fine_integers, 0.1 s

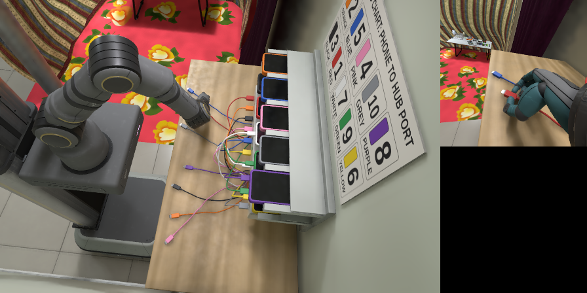R 341 262 12, -42 27 -87, 51 86 2, 3, tips 15 27 90, 15 49 91, 5 37 61. Base. Camera 459 -325 832, -1 46 -89, 99 10 4
34090,26204,1246,-6867,-25453,-2088,349,1461,2655,8956,1533,4856,9108,512,3672,6054,0,0,0

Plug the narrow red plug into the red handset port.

34109,26177,2198,-6858,-25447,-2080,0,1561,2955,8856,1634,4556,9008,512,3672,5754,27,-2,-2
